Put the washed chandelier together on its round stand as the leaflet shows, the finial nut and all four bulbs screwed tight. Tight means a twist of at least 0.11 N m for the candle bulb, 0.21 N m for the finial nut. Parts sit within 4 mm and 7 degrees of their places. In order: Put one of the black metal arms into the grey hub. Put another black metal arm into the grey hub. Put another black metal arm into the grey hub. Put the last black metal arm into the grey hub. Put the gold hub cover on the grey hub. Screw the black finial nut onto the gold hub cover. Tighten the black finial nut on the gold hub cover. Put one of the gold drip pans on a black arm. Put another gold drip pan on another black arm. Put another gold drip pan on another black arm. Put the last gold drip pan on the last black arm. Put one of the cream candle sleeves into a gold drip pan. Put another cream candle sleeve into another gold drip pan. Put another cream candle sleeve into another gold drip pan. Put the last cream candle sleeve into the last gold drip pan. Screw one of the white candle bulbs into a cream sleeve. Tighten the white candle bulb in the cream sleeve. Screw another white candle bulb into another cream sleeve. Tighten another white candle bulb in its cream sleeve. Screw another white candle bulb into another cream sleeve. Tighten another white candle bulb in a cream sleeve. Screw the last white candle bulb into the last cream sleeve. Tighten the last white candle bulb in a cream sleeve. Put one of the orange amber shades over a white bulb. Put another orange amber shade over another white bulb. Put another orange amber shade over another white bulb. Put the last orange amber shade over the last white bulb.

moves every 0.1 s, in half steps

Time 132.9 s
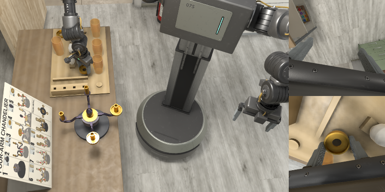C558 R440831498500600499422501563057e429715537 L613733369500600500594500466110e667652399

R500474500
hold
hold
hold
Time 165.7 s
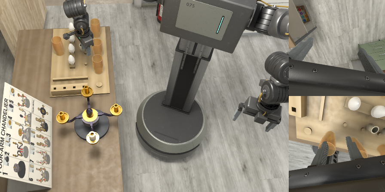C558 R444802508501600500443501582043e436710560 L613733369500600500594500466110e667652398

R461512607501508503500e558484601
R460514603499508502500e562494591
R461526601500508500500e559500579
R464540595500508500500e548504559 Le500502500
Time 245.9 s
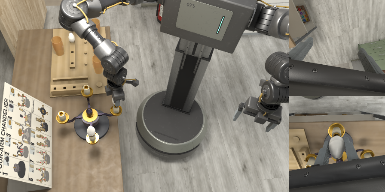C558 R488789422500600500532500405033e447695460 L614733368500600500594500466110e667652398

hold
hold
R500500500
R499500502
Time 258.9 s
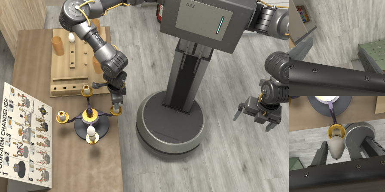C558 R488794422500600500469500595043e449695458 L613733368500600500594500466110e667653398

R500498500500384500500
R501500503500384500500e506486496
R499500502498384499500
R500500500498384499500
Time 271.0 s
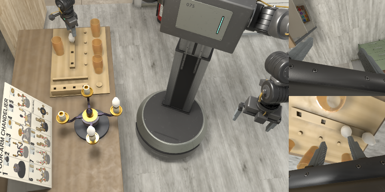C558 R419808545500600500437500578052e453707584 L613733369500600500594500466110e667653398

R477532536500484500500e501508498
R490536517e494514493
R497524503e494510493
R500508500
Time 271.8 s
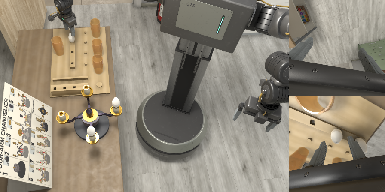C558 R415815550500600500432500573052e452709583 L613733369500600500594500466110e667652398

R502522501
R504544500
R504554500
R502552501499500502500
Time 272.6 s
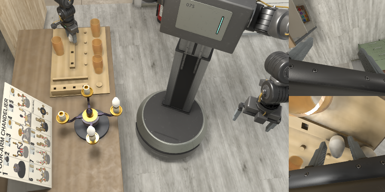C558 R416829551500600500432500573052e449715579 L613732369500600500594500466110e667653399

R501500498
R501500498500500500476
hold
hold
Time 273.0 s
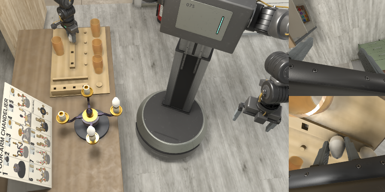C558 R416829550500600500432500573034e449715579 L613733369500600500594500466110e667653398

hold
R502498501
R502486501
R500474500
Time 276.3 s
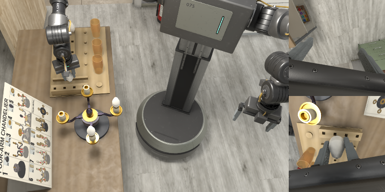C558 R430793454500600500411500454034e427704510 L613733369500600500594500466110e667652398

R497472400500462500500e516466402
R493472398499462502500
R493474403499462502500
R492474402499462502500
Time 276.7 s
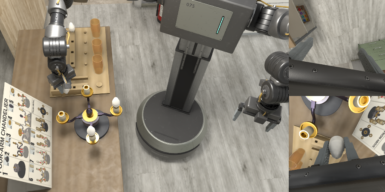C558 R429788433500600500428500431034e431699490 L613733368500600500594500466110e667652398

R490474401499462502500
R488476405500464500500
R490480414500466500500
R492498439499476502500
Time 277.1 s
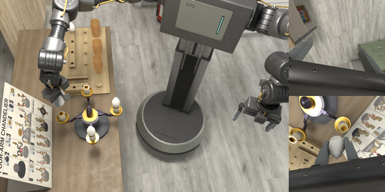C558 R427783414500600500448500415034e440696470 L613733368500600500594500466110e667652398

R495516467
R498524490
R498522499500500500500
R499516502
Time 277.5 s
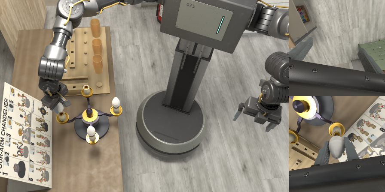C558 R426787409499600500452500412034e443699465 L613733369500600500594500466110e667652398

R500512500
hold
R502504501
hold
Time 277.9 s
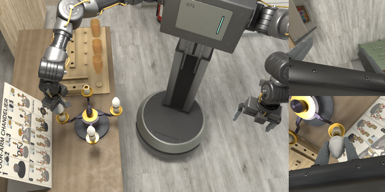C558 R426789409499600500452500412034e443700465 L613733368500600500594500466110e667652398

hold
hold
R500498500
hold
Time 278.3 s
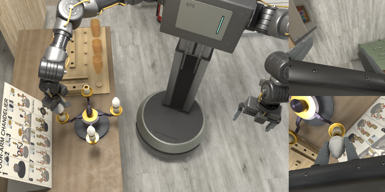C558 R426789409499600500452500412034e443700465 L613733369500600500594500466110e667652398

hold
hold
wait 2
R500502500
R500506500
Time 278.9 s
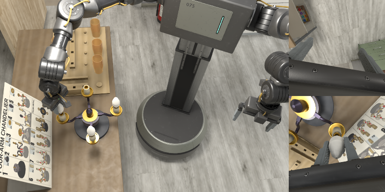C558 R426789409499600500452500412034e443700465 L613733369500600500594500466110e667652398

R500510500
R499510502
R499508502
R499508502
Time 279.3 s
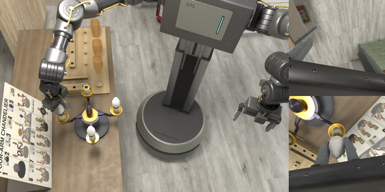C558 R426791409499600500452500412034e443701465 L613733368500600500594500466110e667652398

R500510500
R500510500
R500506500
hold
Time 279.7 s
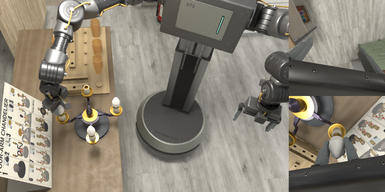C558 R426792409500600500452500412034e444702464 L613733369500600500594500466110e667652398

R500500500
hold
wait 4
R501500498500544500505
R501500498500590500500
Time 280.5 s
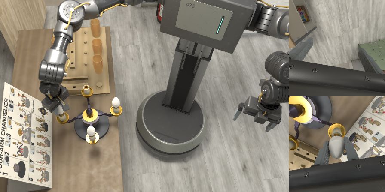C558 R426792409500600501435500424034e444702464 L613733369500600500594500466110e667652398

R500500500498612499500e496508505
R500500500498614499500
R500500500500614500500e500502500
R500500500500614500500e498496499
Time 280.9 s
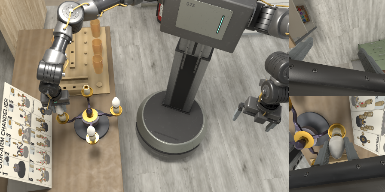C558 R426792409500600500400500495034e443704464 L613733369500600500594500466110e667652398

R500500500499612502500
R500500500499614502500e497500503
R500500500500614500500
R500500500500612500500e503498499
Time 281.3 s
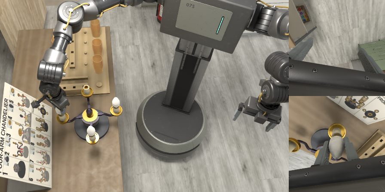C558 R426792409500600500427500569034e443704465 L613733369500600500594500466110e667653399

R500500500500614500500e498498499
R500500500500614500500e498500499
R500500500500614500500e500502500
R500500500500614500500e501496498
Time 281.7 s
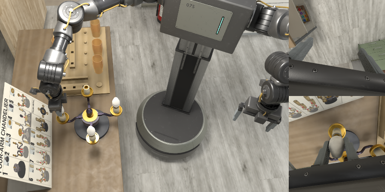C558 R426792409500600500500500600034e443704465 L613733368500600500594500466110e667653399

R502500501500614500500
R502500501500614500500e498498499
R500500500500614500500
R502500501500614500500e498498499
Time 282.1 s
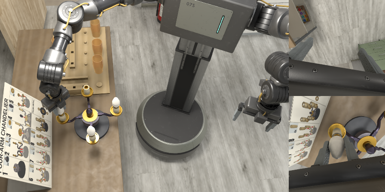C558 R426793409499600500573500569034e443704465 L613733369500600500594500466110e667652398

R502500501500614500500
R502500501500614500500e501496498
R500502500501614498500e501496498
R502502501500616500500 Le500500500
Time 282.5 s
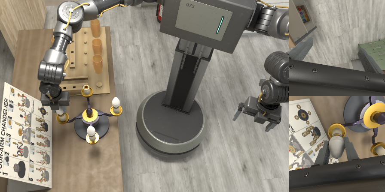C558 R426793409500600500600500494034e443704465 L613733369500600500594500466110e667653398

R502500501500616500500e500502500
R502500501500614500500
R500502500499614497500e500504500
R500500500498614499500
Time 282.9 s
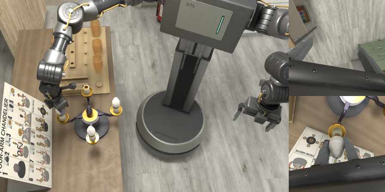C558 R426793409500600500564500423034e443705465 L613733369500600500594500466110e667652398

R502500501500614500500
R502500501500606500500
R500500500500568500500
R500500500498528499500
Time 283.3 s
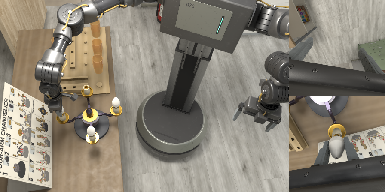C558 R426793409500600500509500400034e443708465 L613733369500600500594500466110e667652398

hold
R502500501500500500500
hold
hold
R500500500500496500510
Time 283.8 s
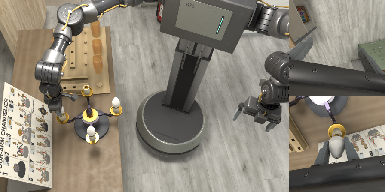C558 R426793409500600500508500400034e443708465 L613733369500600500594500466110e667652398

R500500500500486500500
R500500500500448500500e501486498
R500500500500410500500
R500500500500388500500
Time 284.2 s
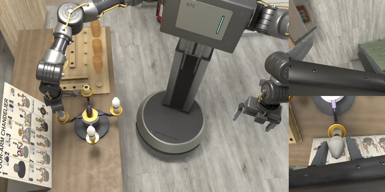C558 R426793409500600500541500409044e443706465 L613733369500600500594500466110e667652398

R503500499500384500500
R502500501500382500500e503474497
R500498500500382500500 Le500502500
R500498500500384500500
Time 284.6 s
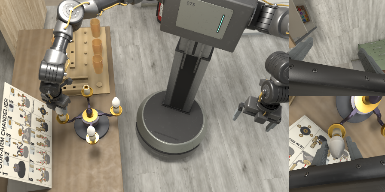C558 R426793409500600499595500470044e443701464 L613732368500600500594500466110e667652398

R501502503502384501500
R501496498500384500500
R500500500500384500500e503496497
R499500502500386500500
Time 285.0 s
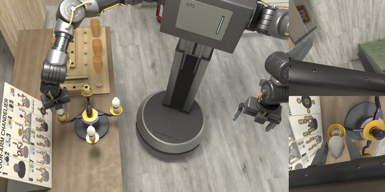C558 R426793409500600500587500550044e444699464 L613733369500600500594500466110e667653398

R499500502500384500500e500500500
R500498500500384500500e497502501
R500500500500384500500
R500502500500384500500e497502501
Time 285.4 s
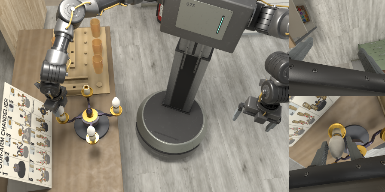C558 R426793410500600500522500598044e444699464 L613733369500600500594500466110e667652398

R501498498500384500500
R499500502500384500500e497506503
R500500500499384502500
R499500502500382500500e497502503
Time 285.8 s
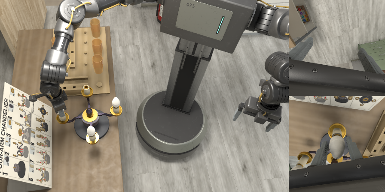C558 R426793409500600500443500582044e444699464 L613733368500600500594500466110e667653398

R500498500500384500500e500502500
R500500500500384500500e500504500
R500500500500384500500
R500500500500384500500e500498500
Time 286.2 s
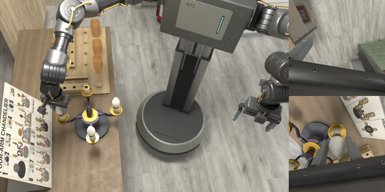C558 R426793409500600500401500512044e444699464 L613733369500600500594500466110e667652398

R500498500500384500500e497504503
R500500500500384500500
R500500500500382500500e500500500
R500500500500382500500
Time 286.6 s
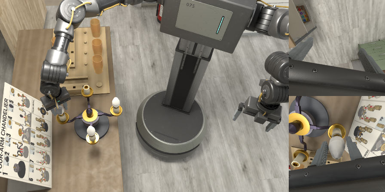C558 R426793409500600500424500435044e444699464 L613733369500600500594500466110e667653398

R500500500500392500485
R500498500500434500500
R502500501500488500500
R502500501500548500500
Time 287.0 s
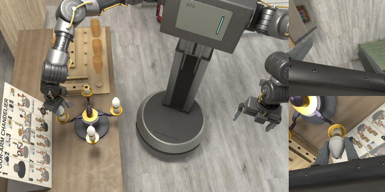C558 R426793409500600500463500407034e444698463 L613733368500600500594500466110e667653398

R500500500500590500500
R500500500500610500500
R500500500500616500500
R500500500500616500500
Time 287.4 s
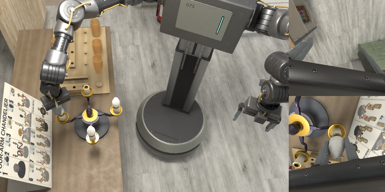C558 R426793409500600500411500454033e444702464 L613733369500600500594500466110e667653398

R500500500500616500500
R500500500500616500500e497512501
R500500500500616500500 Le500498500
R502500501500614500500e500500500
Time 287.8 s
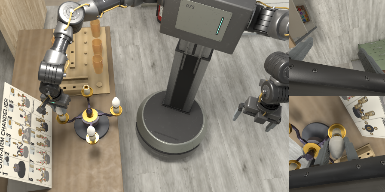C558 R426793409500600500406500535033e443705464 L613733369500600500594500466110e667653399

R500500500500614500500
R500500500500614500500e498502499
R500500500500616500500e500500500
R502500501500616500500e497500501
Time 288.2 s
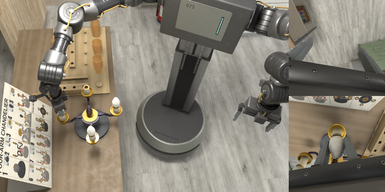C558 R426793409500600500462500592033e443705464 L614733369500600500594500466110e667653399

R500500500500616500500e500500500
R500500500500614500500e501502498
R500500500500616500500e500500500
R500500500500616500500e500500500
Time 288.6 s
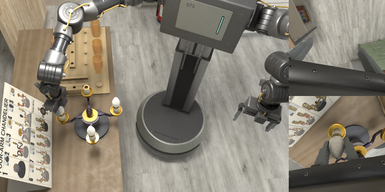C558 R426793409500600500542500591033e443705465 L613732369500600500594500466110e667652398

R500500500500614500500e499498497
R500500500500616500500e500498500
R500500500500616500500e500500500
R502500501500616500500e499504502
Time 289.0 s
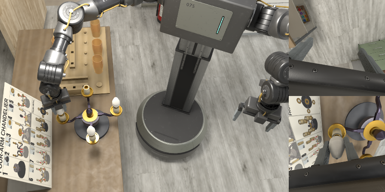C558 R426793409500600500595500531033e443705464 L613733369500600500594500466110e667653398

R502500501500614500500e498496499
R500500500500614500500
R500500500500618500500e503502499
R500500500500618500500
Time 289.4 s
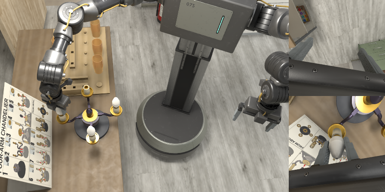C558 R426793409500600500587500451033e443705464 L613733369500600500594500466110e667652398

R502500501500616500500e500498500
R502500501500614500500
R502500501500608500500
R500500500498570499500
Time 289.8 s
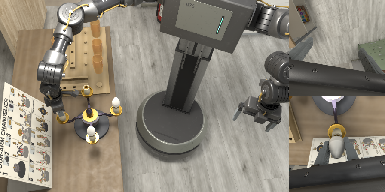C558 R426793409499600500525500403033e443707465 L613733369500600500594500466110e667652398

hold
hold
R502500501500500500500
hold
hold
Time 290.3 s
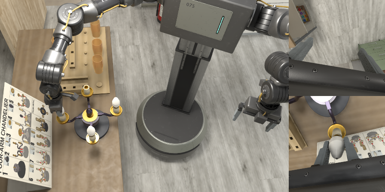C558 R426794409499600500513500401033e443707465 L613733369500600500594500466110e667652398

R500500500501496498510
R500500500500486500500
R502500501500448500500
R502500501500410500500e502482501
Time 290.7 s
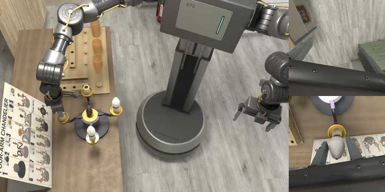C558 R426794409500600500537500407043e443707465 L613733368500600500594500466110e667652398

R500500500500390500500
R500498500500386500500
R500500500500386500500
R501498498500386500500e504478495
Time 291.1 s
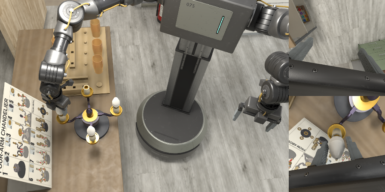C558 R426794409500600500593500463043e443703464 L613733369500600500594500466110e667652398

R500500500502386501500
R500498500500388500500
R500498500500386500500e500496500
R499500502500386500500
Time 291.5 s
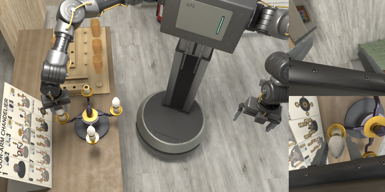C558 R426793409500600500591500542043e444700464 L613733368500600500594500466110e667652398

R499502502500386500500e500502500
R500500500500388500500e500502500
R500500500500386500500
R500498500500384500500e500502500
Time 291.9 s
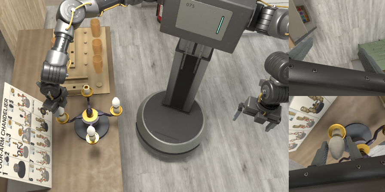C558 R426794409500600500532500595043e444700463 L613733369500600500594500466110e667652398

R500498500500386500500
R499500502500386500500e500502500
R500500500499386502500e499500502
R500500500499386502500e499500502
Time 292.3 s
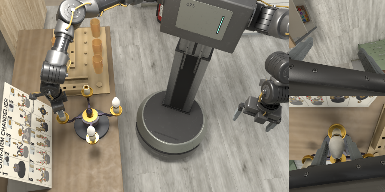C558 R426794409500600500453500588043e444700464 L613733369500600500594500466110e667652398

R502500501500386500500e503500499
R500500500500388500500e503502499
R500500500500388500500e503502499
R500498500500386500500e503500499
